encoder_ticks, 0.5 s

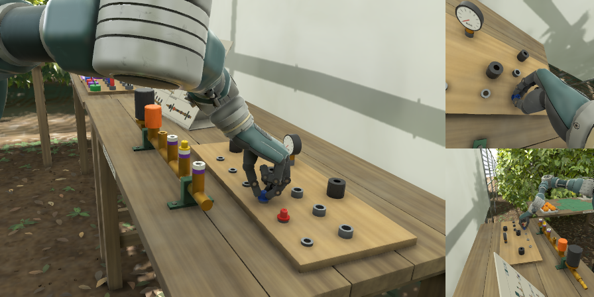R joints 106 64 -123 120 -133 71 -83, 509 -271 39, -1 -1 -100, 88 -48 0, 5, tips 15 36 124, 24 55 125, 7 57 125, -10 40 64, -21 40 58. Torso joints 663. Base. Camera 94 -815 369, 48 81 -34, 87 -49 4
3252,2778,643,3418,531,2854,1105,5,15,36,124,24,55,125,7,57,125,-10,40,64,-21,40,58,663,0,0,2048

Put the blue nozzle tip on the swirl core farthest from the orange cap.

3292,2764,683,3449,608,2982,1184,0,16,44,121,23,51,124,6,53,123,-10,40,59,-21,40,54,663,0,0,2048
